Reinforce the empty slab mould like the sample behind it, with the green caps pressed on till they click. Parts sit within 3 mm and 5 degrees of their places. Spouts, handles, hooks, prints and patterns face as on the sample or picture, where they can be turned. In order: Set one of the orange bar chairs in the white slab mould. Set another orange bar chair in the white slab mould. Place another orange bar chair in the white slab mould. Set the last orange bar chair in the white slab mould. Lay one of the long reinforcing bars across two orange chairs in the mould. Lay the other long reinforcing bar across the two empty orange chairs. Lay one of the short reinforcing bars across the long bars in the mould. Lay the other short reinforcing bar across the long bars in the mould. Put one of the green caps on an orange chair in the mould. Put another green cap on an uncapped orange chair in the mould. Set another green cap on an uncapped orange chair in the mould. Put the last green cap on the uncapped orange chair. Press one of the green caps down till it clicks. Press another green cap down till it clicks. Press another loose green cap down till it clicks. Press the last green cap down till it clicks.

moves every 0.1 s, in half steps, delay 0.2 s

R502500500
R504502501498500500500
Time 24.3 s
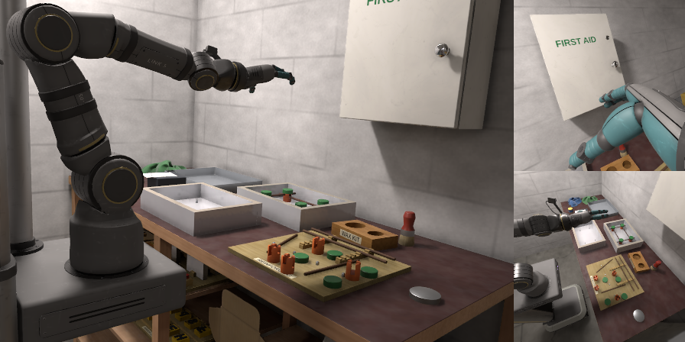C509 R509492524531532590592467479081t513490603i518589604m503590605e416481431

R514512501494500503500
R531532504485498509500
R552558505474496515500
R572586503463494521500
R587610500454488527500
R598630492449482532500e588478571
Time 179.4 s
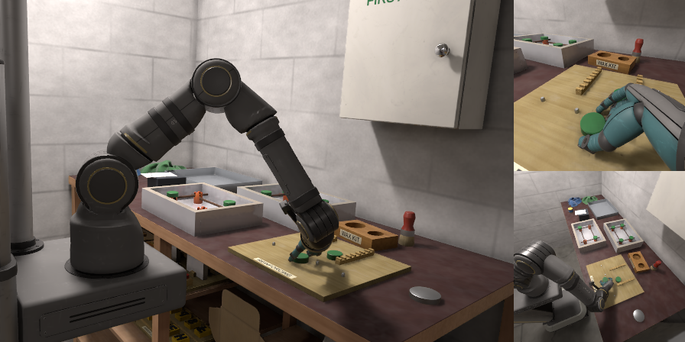C509 R532589492458574552578500563028t513511605i513567606m506536562e482497459

Rt500504500i500494500
Rt500505500i500494500
Rt500501499i500498499
Rt500505499i500495499
Rt501509498i501491498m500500498
Rt500512498i501488498m500500497
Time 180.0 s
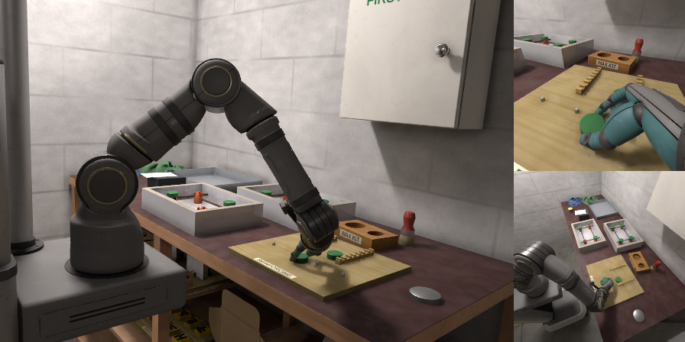C509 R532589492458574552578500563022t513514605i513561606m506536562e482497459

hold
Rt500512498i501488497m500500497
Rt501512498m500500497
hold
Rm500500497
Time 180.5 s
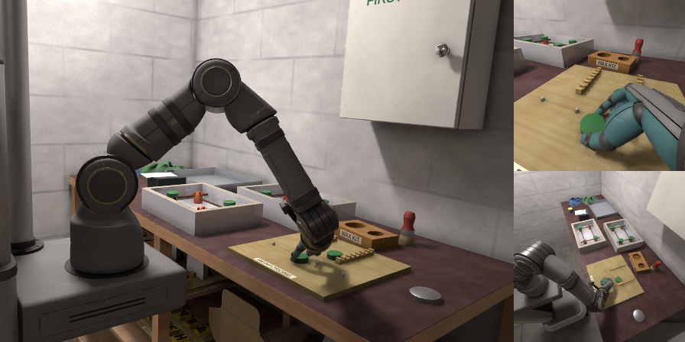C509 R532589492458574552578500563020t512515604i512560605m506537558e482497459

hold
R500498500
R500482500m500500498
R500460500
R500428502
R496404509m500501499
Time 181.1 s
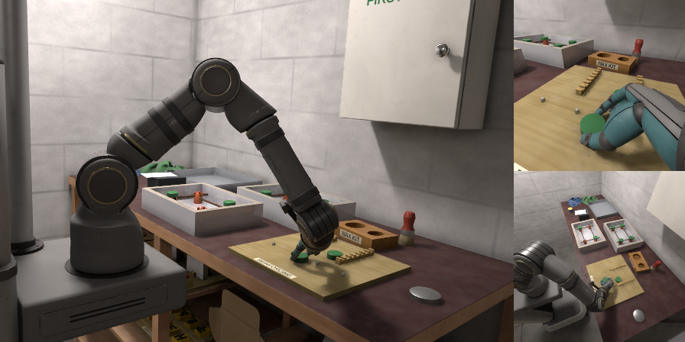C509 R532588492458575552578500563020t512515604i512560605m506537554e482497459

R483394532
R466398559502498500500
R448420591502496500500
R433442612502494500500
R426466626500492500500
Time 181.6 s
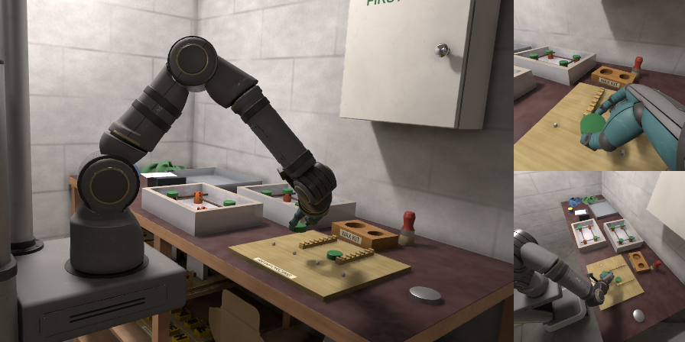C509 R529570497458575552578500563021t512515604i512560605m506538553e472488459

R423480632500490500500
R421490635500490500500
R421496635500490500500
R421498635500490500500
R421500635500488500500
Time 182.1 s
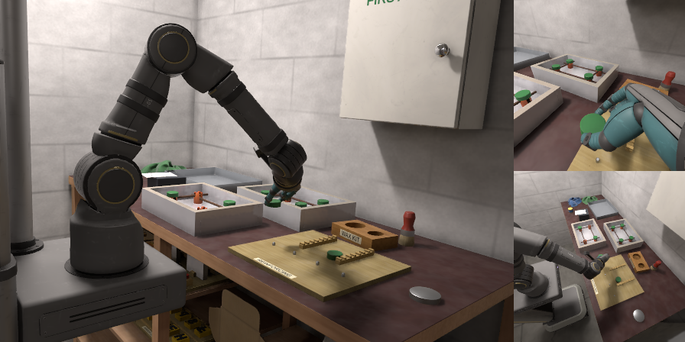C509 R515564522456575550574499567021t512515604i512560605m506538553e460482461

R421500635500490500500
R421500635502490498500
R421498635502490498500
R421498635502490498500
R421498635500490500500
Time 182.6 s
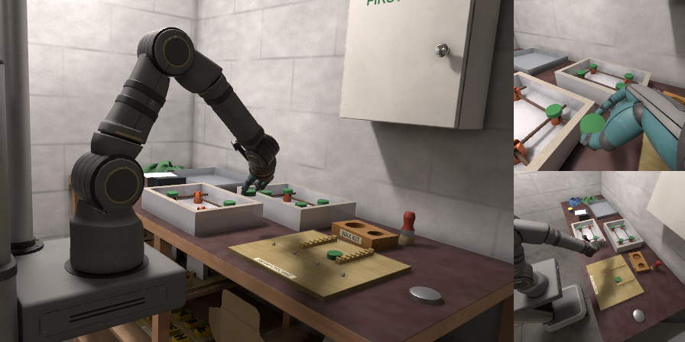C509 R499564549452575546569499572021t512515604i512560605m506538553e457482467

R421498635500490500500
R421498635500490500500
R421502633502490500500
R421506633502490500500
R423512630502492500500
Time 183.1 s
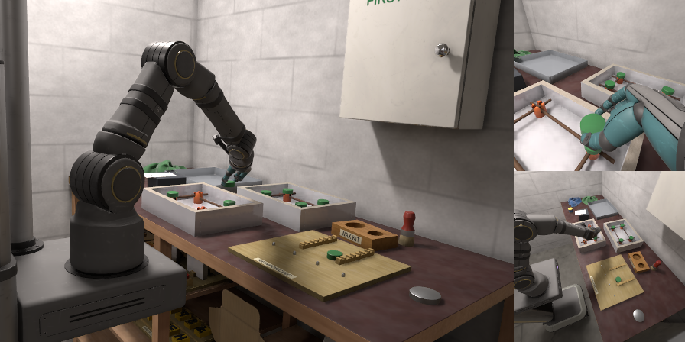C509 R483564576449575542563499577021t512515604i512560605m506538553e456487478

R429522623500494498500
R439534607500496498500
R456542579
R473544550502500500500
R488532523
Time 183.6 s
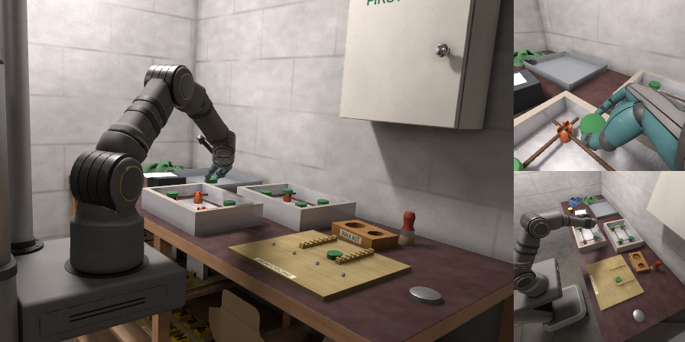C509 R468568600448576539559499581021t512515604i512560605m506538553e454497493

hold
hold
R502500500
hold
hold
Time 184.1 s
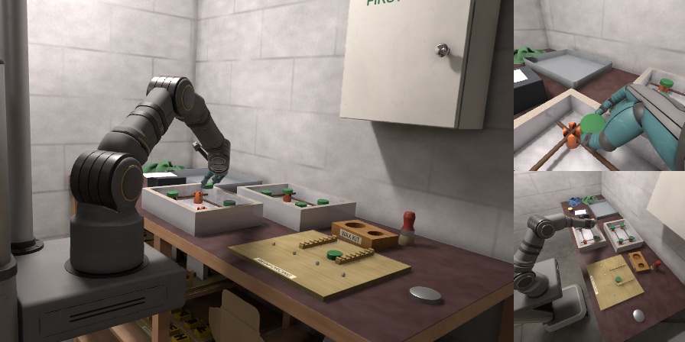C509 R466573605448576540559498580021t512515604i512560605m506538553e454503498

hold
hold
R502498498
R501498496
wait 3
R491500506500500502500
R480504514501500504500
R466510525501500506500
R460514528501500508500
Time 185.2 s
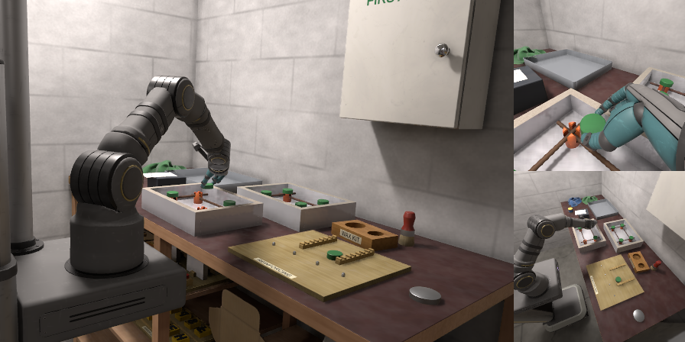C509 R466573604448575540559498580021t512515604i512560605m506538553e454503498

R464520525
R475526517
R487526508
R496524503
R500516500
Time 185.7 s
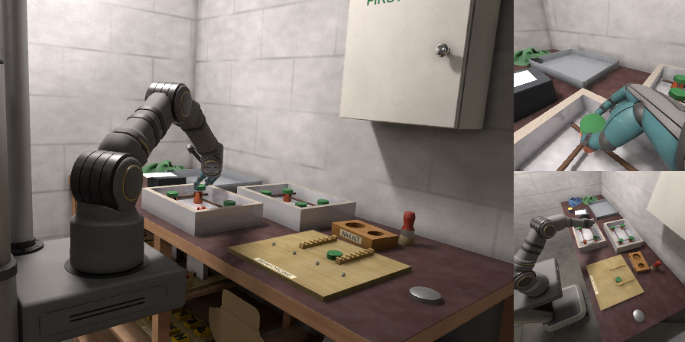C509 R459576609445573540559500580021t512515604i512560605m506538553e452507501

hold
hold
hold
hold
hold
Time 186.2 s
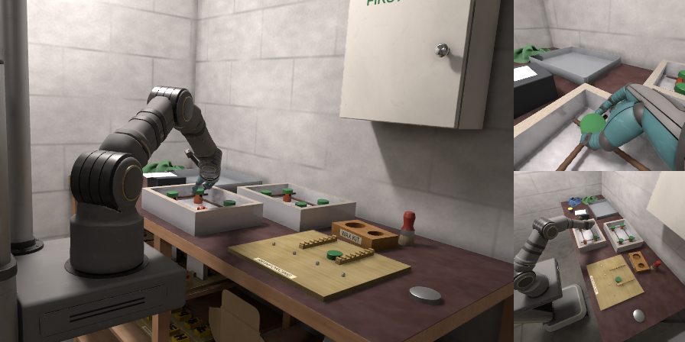C509 R458579610445573540559500580021t513515604i512559605m506538553e453509502

Rt500506499i501494499
Rt499500500i500500501
Rt500499500i500501500
Rt500498500i500501500
Rt500498500i500502499
Rt500497500i500503500
R502498498t500493500i500509500m500499503
Rt500496500m500499506
Rm500499507
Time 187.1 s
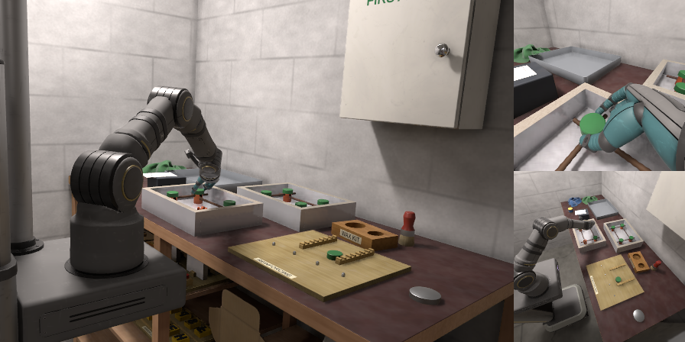C509 R458579610445573540559500580025t513512604i512563605m506538553e453509502

hold
R502488500m499500504
R502472500
R507450493
R516430479
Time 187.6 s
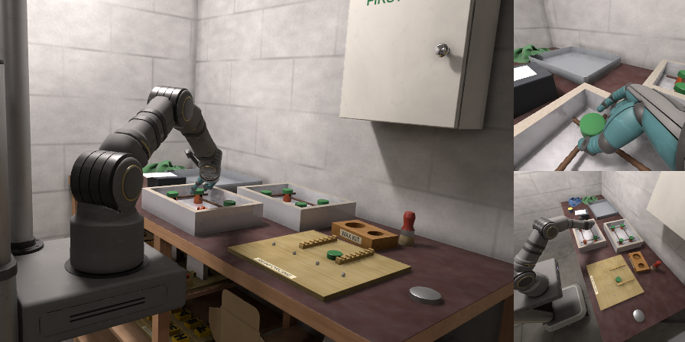C509 R458579610445573540559500580033t513508604i512570605m506536561e453509502

R536426455
R561434426500502498500e516436442
R582450403498504498500e526436430
R592466391497508496500
R595480385495510497500
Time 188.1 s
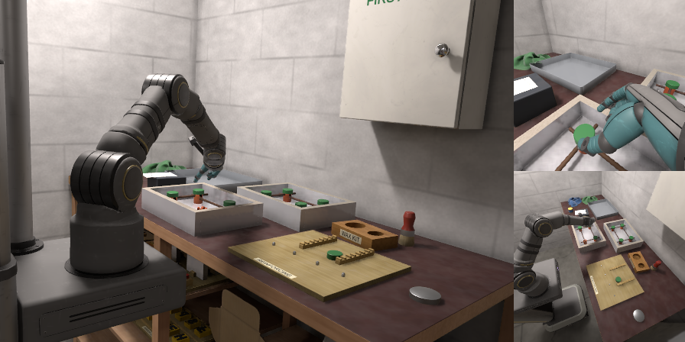C509 R463568605445573541560500580033t513508604i512571605m505536562e452500497

R596490382495512495500
R596496382493514495500
R598498382493514495500
R598500384493514495500
R598498382493514497500
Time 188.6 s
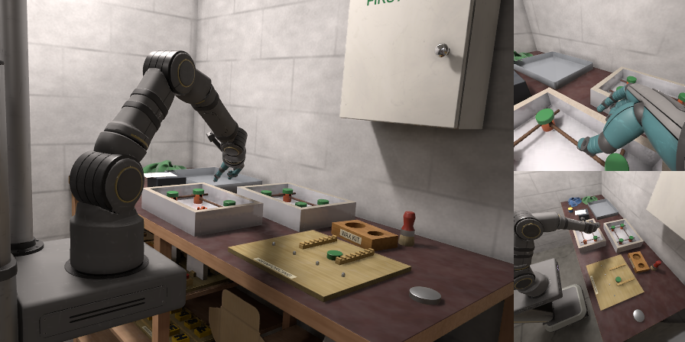C509 R481563583450576543565500576033t513508604i512571605m505536562e456490483

R598500384493514495500
R596498382493514495500
R596500384493514495500
R596500384493514495500
R598500384493514495500
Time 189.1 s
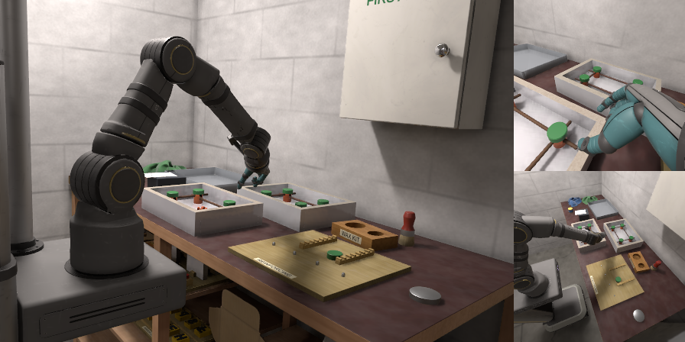C509 R501563560457579544572501569033t513508604i512571605m505536562e457485473

R598498384495514495500
R598498382495514495500
R598498384495514495500
R596500384493514495500
R596500384493514495500
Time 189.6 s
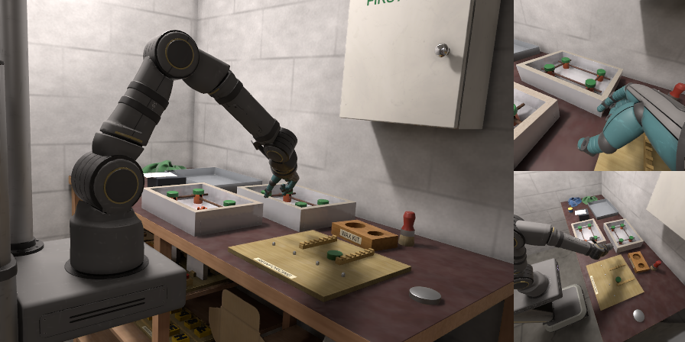C509 R520563537464582545579501562033t513508604i512571605m505536562e460484467

R596502384493514495500
R598504384495514495500
R596514384495514495500
R595528387495512497500
R585544397495510497500
